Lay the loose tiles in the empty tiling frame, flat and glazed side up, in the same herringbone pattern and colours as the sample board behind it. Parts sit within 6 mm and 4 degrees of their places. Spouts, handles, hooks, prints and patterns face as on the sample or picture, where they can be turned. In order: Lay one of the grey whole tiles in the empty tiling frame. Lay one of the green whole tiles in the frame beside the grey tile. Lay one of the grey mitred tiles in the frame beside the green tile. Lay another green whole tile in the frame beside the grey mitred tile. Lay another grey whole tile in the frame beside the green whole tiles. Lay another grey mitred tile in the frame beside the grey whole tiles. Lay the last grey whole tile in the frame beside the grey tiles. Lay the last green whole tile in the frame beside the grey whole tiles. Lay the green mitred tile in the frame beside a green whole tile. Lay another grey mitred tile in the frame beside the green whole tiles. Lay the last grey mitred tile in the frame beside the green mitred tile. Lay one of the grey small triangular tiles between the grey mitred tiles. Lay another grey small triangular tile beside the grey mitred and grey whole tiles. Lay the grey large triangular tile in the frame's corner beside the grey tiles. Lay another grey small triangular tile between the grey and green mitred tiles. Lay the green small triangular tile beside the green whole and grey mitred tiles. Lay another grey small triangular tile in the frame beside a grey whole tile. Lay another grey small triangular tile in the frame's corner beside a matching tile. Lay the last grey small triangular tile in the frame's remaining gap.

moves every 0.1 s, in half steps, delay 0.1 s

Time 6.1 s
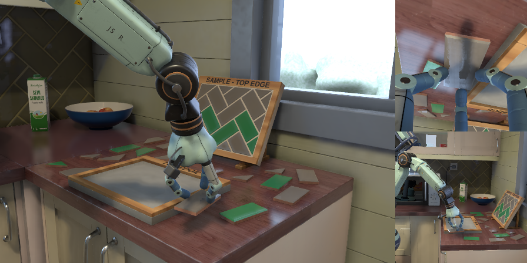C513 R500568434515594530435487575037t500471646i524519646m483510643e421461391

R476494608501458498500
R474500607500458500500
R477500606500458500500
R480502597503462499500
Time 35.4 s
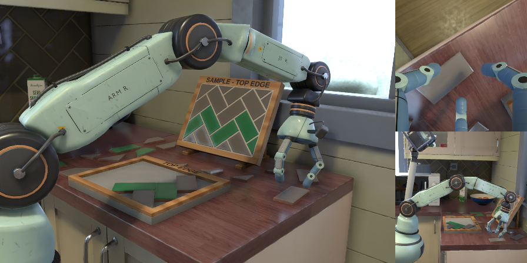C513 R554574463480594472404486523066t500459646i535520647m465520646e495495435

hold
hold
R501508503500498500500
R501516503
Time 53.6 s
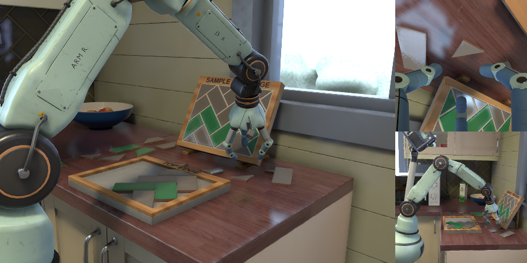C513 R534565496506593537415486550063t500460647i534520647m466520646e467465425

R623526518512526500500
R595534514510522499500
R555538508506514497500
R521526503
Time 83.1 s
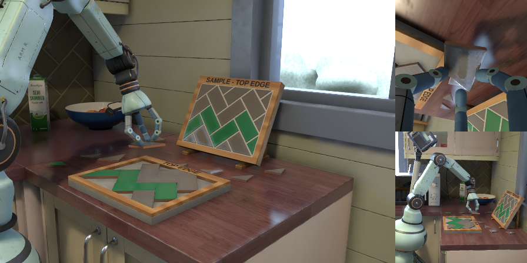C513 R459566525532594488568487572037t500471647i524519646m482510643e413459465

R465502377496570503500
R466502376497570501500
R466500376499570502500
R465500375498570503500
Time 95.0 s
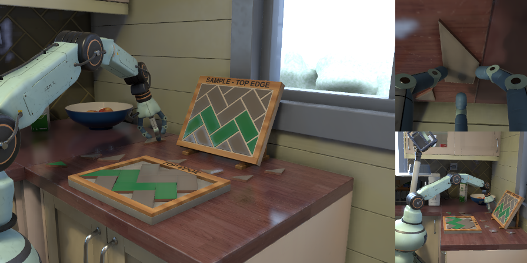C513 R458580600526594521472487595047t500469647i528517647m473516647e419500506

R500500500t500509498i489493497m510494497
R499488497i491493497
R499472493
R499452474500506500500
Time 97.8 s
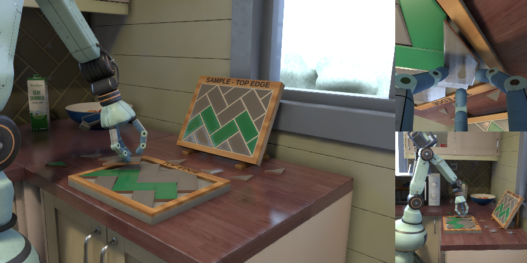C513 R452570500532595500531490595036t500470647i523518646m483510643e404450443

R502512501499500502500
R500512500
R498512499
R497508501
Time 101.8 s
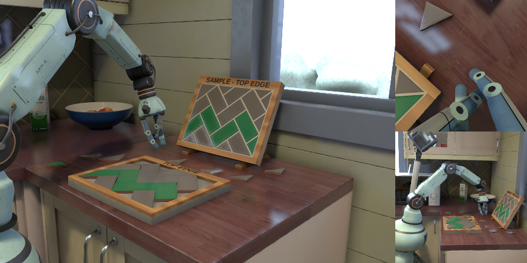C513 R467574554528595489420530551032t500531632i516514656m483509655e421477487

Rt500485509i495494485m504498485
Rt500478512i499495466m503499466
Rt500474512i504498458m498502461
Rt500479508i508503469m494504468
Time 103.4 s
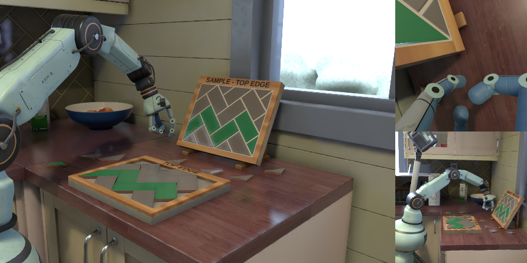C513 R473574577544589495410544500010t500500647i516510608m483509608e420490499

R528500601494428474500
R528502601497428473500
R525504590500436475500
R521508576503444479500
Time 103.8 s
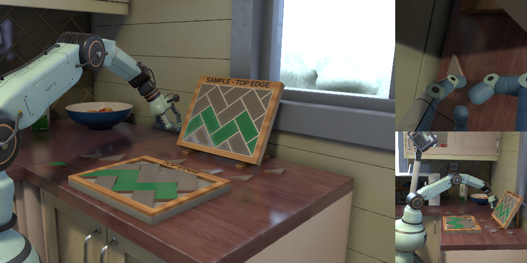C513 R479574599557581518432558455010t500500647i516510608m483509608e420500506

R515514552503460486500
R509518525504478493500
R504510509
R501504503
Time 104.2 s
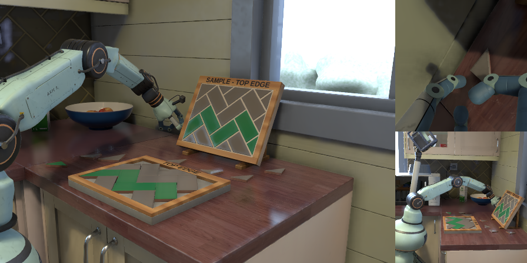C513 R481577608557575533450564441010t500500647i516510608m483509608e421505507

hold
hold
R521502496501500498500
R540506490
R547510490
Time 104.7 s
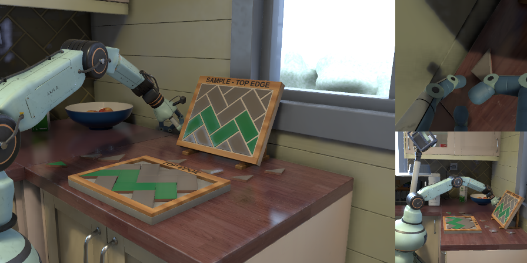C513 R483577608557575534450564442010t500500647i516510608m483509608e422505507

R541514493500498500500
R525518496
R511520497
R503516499
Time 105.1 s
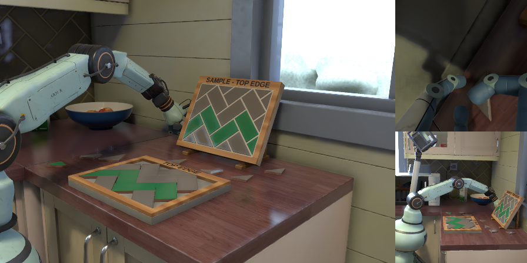C513 R491580607557575534451564441010t500500647i516510608m483509608e426508507

R500512500
R497506498
R492502493
R485498487
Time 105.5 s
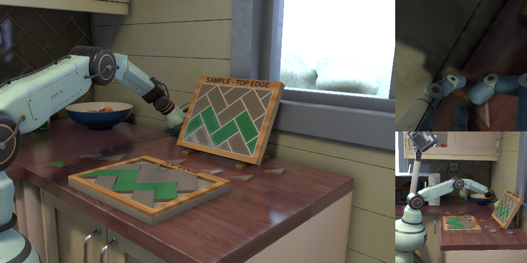C513 R491583606557575534451564441010t500500647i516510608m483509608e426509507

R477498480
R467498472
R463500468
R460500466
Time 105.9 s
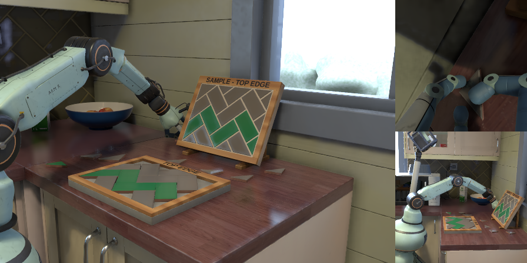C513 R487583602557574534451565441010t500500647i516510608m483509608e424502505

R458500465
R458500465
R461502464
R461502464
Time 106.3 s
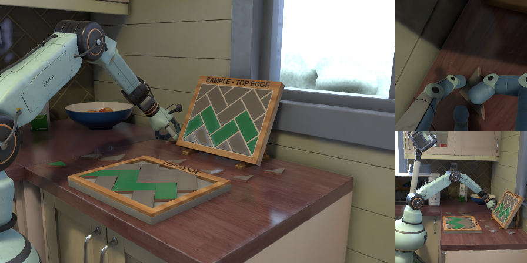C513 R478582595557574535451565442010t500500647i516510608m483509608e421492500

R460500466
R466500472
R473500478
R483502486
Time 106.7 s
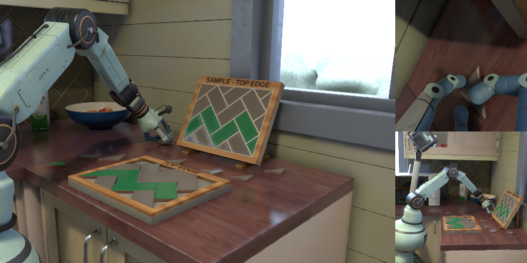C513 R470582588557574535451565442010t500500647i516510608m483509608e417485496

R491500492
R496502495
hold
R500500500
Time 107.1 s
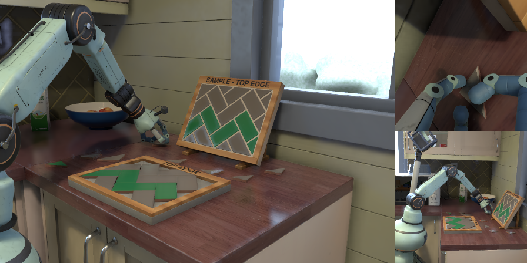C513 R467583585557574534451565441010t500500647i516510608m483509608e416483495

Rt500501500
hold
R502498501
R503492502
R503480502
R497466496
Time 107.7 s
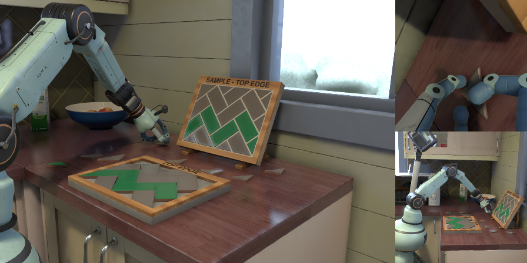C513 R467581585557575534451564441010t500500647i516510608m483509608e416483495

R488442477
R480424461
R480442459
R483474465
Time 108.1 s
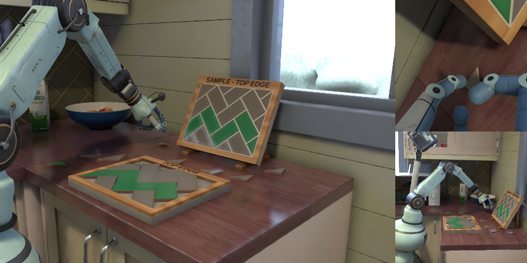C513 R465568580557574535451565442010t500500647i516510608m483509608e414475488

R491494483
hold
hold
Rt500499500
Rt500488504i503501511m497502511
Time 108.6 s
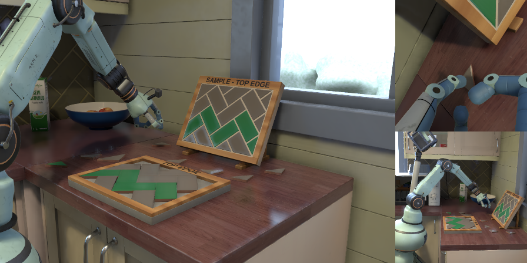C513 R463567577557575534451565441010t500500647i516510608m483509608e413471484

Rt500461508i518510531m483510531
Rt500440505i540523538m460523538
Rt500436498i549528527m451528527
Rt500454493i536521510m464521510
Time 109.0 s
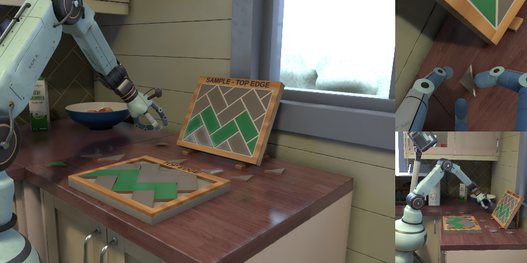C513 R463567577557575534451564441055t500466655i532518638m469518637e413471484

Rt500474492i521512499m479512499
hold
Rt500496498
Rt500504500i496497500m505497500
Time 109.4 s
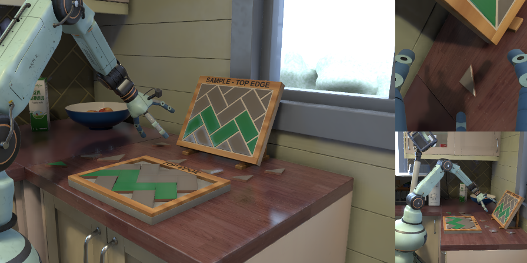C513 R463567577557575534451564441142t500420647i570540647m430540647e413471484

R497498501502504501500t500517500i490494500m510494500
R492496502504508505500t500514500m510494500
R472496509508514511500t500509499i491495499m509495499
R450496516511520518500t500504499i491495499m509495499
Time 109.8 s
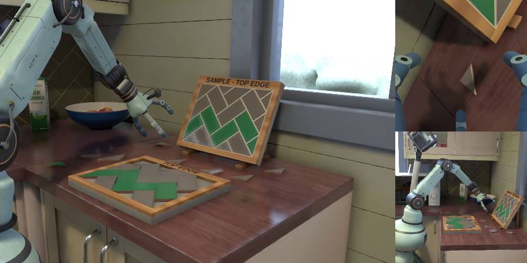C513 R462567577557575534448565444124t500432647i562535647m439535647e412471484

R430500523515528522500t500503500i491495500m510495500
R424502526516534525500t500504500i490494500m511494500
R431504525515538527500t500506500i489494500m511494500
R447504521515538527500t500508500i490494500m510494500
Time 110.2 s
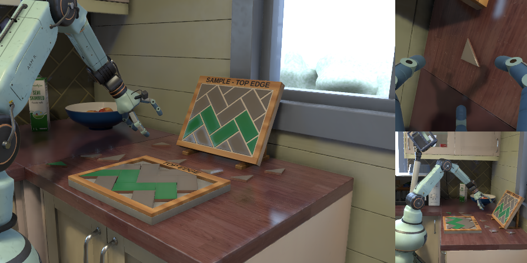C513 R449566581552580530429560462105t500436647i552530647m449529647e408472487

R465504517516538525500t500509500i490494500m510494498
R479504513515540527500t500508500i490494495m510494494
R493506508513542526500t500508500i490494492m510494491
R503506506513544526500t500508500i488494487m512493488
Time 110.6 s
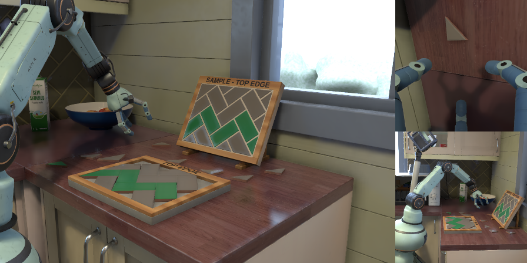C513 R440567584544586525412547492079t500446646i539522646m462522645e406475490

R514508503513544526500t500511495i489494490m510494491
R520508502511544525500t500512492i491495494m505497495
R525508500510546524500t500512490i497498498m503498499
R528508500508546523500t500513490i497498499m503498499
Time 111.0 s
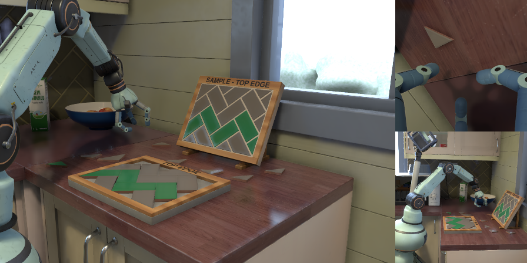C513 R442569585534592520408529526051t500459642i526515633m474515633e409478493

R531508497508548523500t500510494
R534508496506550522500t500505500i497498499
R534510496504550521500t500497504i494497498m505497498
R531508497504550521500t500496501i499500500m500500501
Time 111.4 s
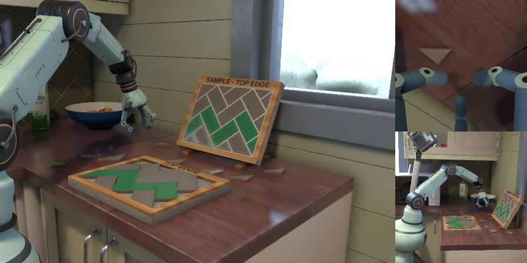C513 R448571585525596514420512559038t500472634i523513633m477513632e414482495

R531508497503550520500t500500497i501501501
R531508497500552521500t500505496i502501501m498501501
R529510498498552520500i502501500
R527512497497552517500i501500500
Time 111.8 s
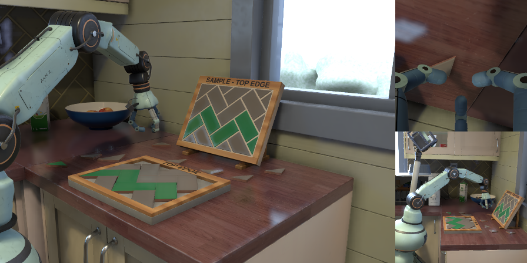C513 R454573584514599508448500585038t500470634i522513633m478513633e420489498

R524510498497554517500
R524510498496552516500
R527514497495540513500
R529520498495528509500
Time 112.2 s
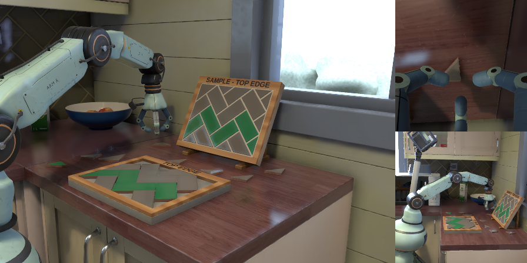C513 R460575583503600502485499599037t500473633i523513633m477513633e426498502

R523522497498516503500
R513520498
R505512498
hold
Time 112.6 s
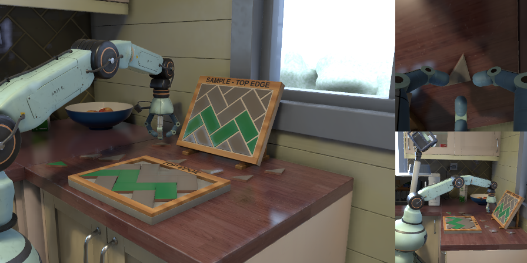C513 R464579583499600500499500600037t500474633i523513633m477513633e429505504

hold
hold
R497508501
R497516501
R500520500
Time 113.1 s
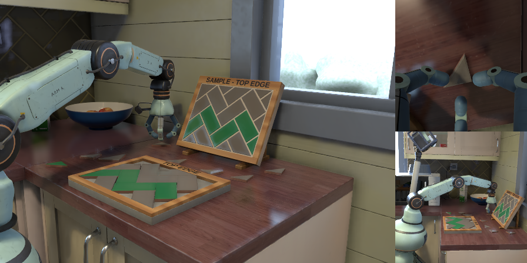C513 R464581583500600500499500600037t500474633i523513633m477513633e430505504

R500520500
R500518500
R500512500
R500506500
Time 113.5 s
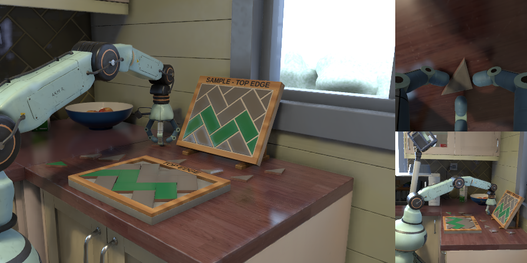C513 R464585583500600500499500600037t500474633i523513633m477513633e430506504

hold
hold
hold
Rt500505500i496498500m504498500
hold
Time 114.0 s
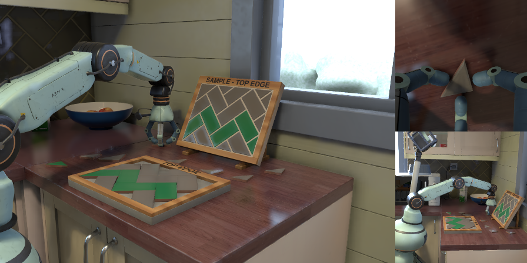C513 R464585583500600500498500600037t500474633i523513633m477513633e430506504

Ri496498500m504498500
Rt500503500i496497500m504497500
Rt500503500i496497500m504497500
Rt500503500i496497500m504498500
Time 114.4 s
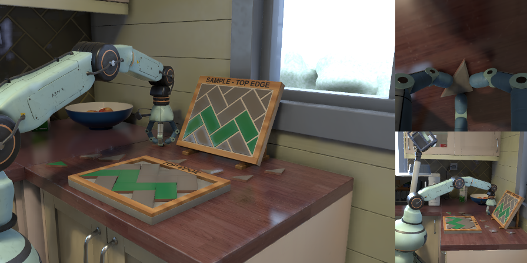C513 R464585583500600500498500600026t500479633i518510633m482510633e430506504

Rt500500499i498499499m502499499
Rt500501498i495498497m505498497
R501496498t500502498i495497496m505497496
R500482496
R498462483500502500500t500503498
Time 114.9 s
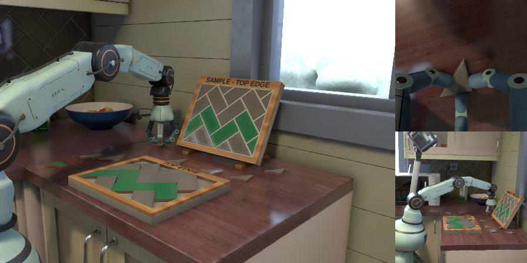C513 R464585583500600500498500600025t500478633i517510633m483510633e430506504

R497442460500508500500i497497498m503497498
R496440429500514500500
R495456399500518500500
R493474377499520502500
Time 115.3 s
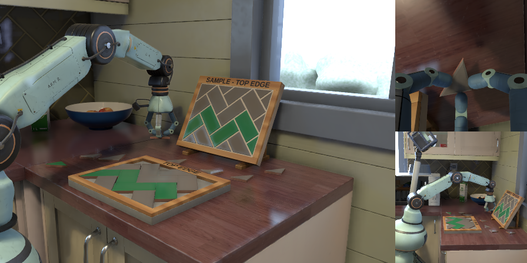C513 R464575574500600500504500600024t500478633i516510632m484510632e428492497

R492490372499520502500
R493498370497522501500
R493502370497522501500
R493502373497520501500
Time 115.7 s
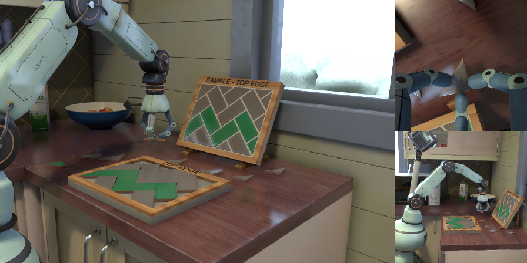C513 R463571547500600501520500598024t500478633i516510632m484510632e425471478

R493500370497520501500
R493500370497520501500
R491500373497520501500
R493500374497520501500
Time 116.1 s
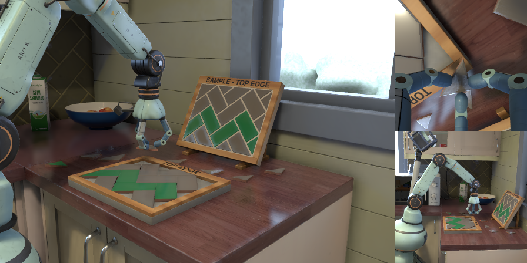C513 R462571519500600500534500594024t500478633i516510632m484510632e419459461

R493500370498520499500t500504497i498496498m502496498
R493502370500520500500
R493500373497520501500
R494500371497522501500
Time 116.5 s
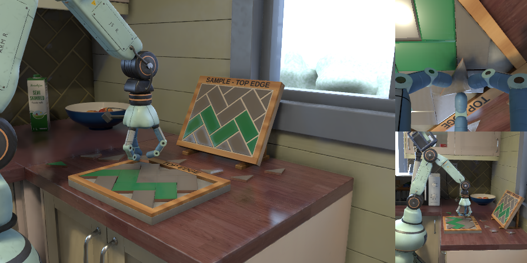C513 R461571492500600501548499588025t500477633i517509632m483509632e411452446

R494500371497522501500
R495502378497520501500
R493502393497516501500
R497506420497512501500
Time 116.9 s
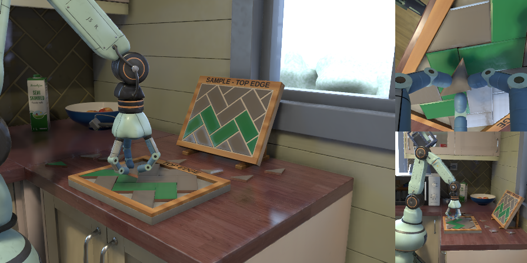C513 R459571464499600501561500579025t500477633i517509632m483509632e401449438

R499514449497508501500
R502514476497504501500
R502506492
R501502498498500499500
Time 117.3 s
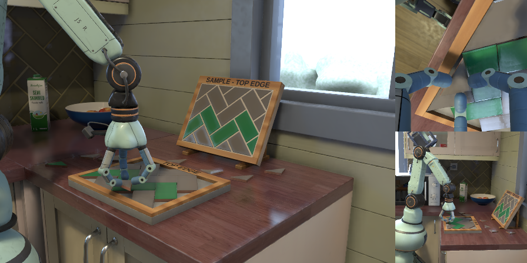C513 R459574452499600500566500575025t500477633i517509632m483509632e400449437

hold
hold
R502504501498502499500
R501510503
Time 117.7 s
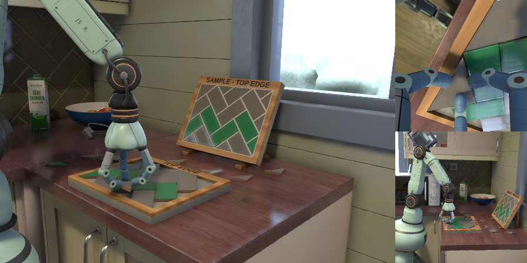C513 R459574452499600500566501575025t500477633i517509632m483509632e400449437

R499514502498500499500
R500516500
R500516500
R500514500
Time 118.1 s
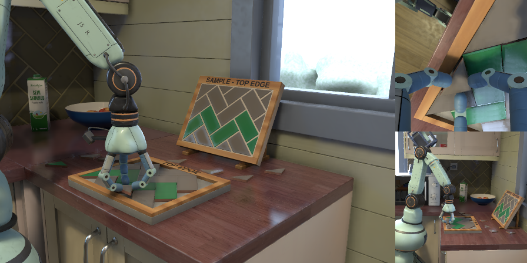C513 R459577452500600498567501575025t500477633i517509632m483509632e402449438

R500508500
R500504500
hold
hold
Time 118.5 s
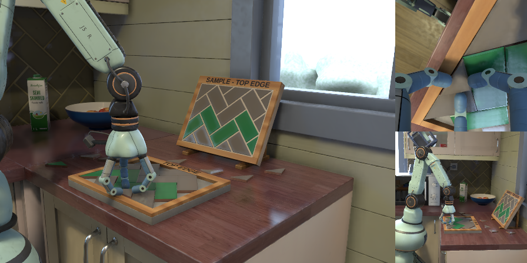C513 R459579452500600498567501575025t500477633i517509632m483509632e404449439

hold
R500498500t500502499i499499499m501499499
R500496500t500499500i499500500m501500500
R500492500t500498500i502501500m498501500
R500490500t500495500i504502500m496502500
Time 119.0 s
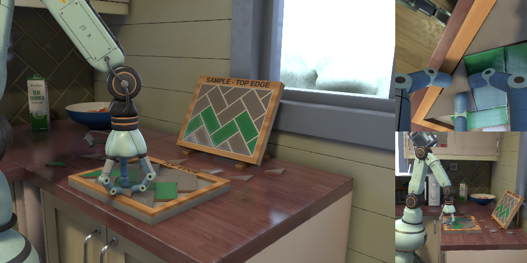C513 R459578452500600499567501575025t500477633i517509632m483509632e404449438

R502482505t500496500i506503500m494504500
R506476517t500498500i505503500
R515478547
R525486578i501502500
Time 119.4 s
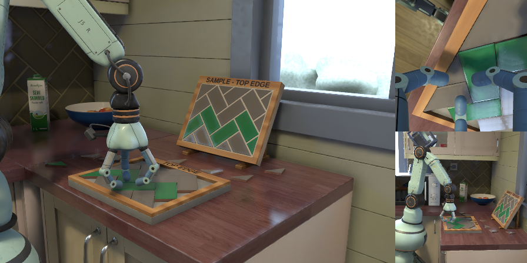C513 R460574455500600498567501575036t500473633i522512632m478512632e401449438

R535494605
R540498621502500501500
R541500628
R542500629
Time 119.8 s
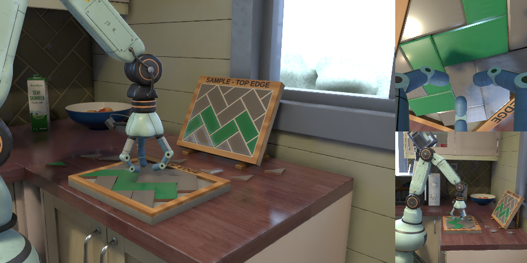C513 R467573478500600498567502575037t500473633i523513632m477513632e410451443

R542500629
R542500629504502500500
R541502626
R541504624
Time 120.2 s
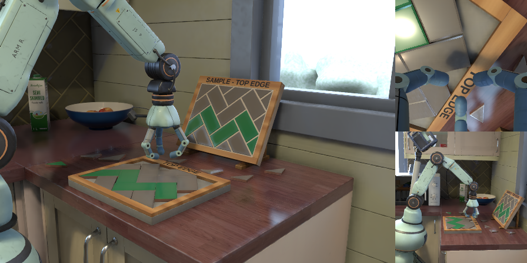C513 R475573505500600499567501574037t500473633i523513632m477513632e422458456

R536514612
R529526592
R520532559
R510530526
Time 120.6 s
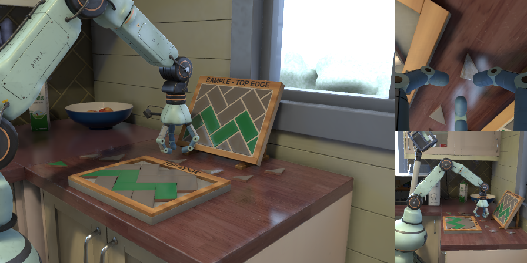C513 R482577528499600499567501574037t500473633i523513632m477513632e431469470

R505516507
R502506501
hold
hold
R499506497
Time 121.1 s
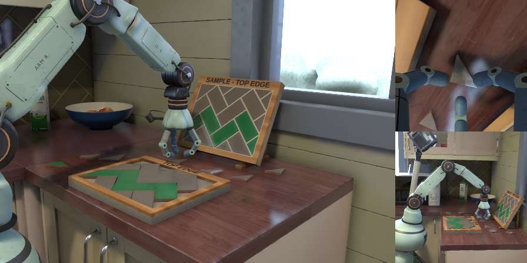C513 R483580530500600500567501574037t500473633i523513632m477513632e433472473

R499514497
R498522499
R500522500
R500518500
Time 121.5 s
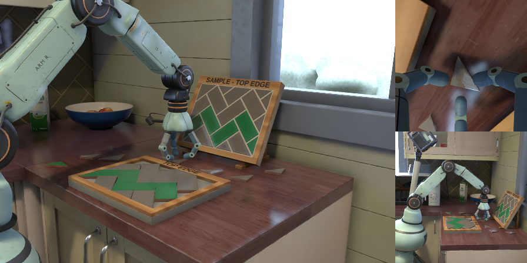C513 R483583529500600500567500574037t500473633i523513632m477513632e434473474

R500512500
R500506500
hold
hold
